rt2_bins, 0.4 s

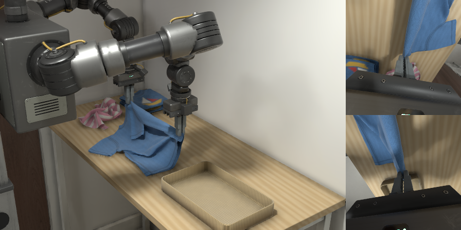R 494 -177 137, 0 0 -100, 100 1 0, 4. L 492 168 136, 0 -1 -100, -100 -1 0, 3. Base. Camera -369 -1406 867, 51 76 -41, 83 -56 0

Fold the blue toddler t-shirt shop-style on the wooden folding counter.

0 128 128 128 128 128 128 255 128 128 128 128 128 128 255 128 128 128
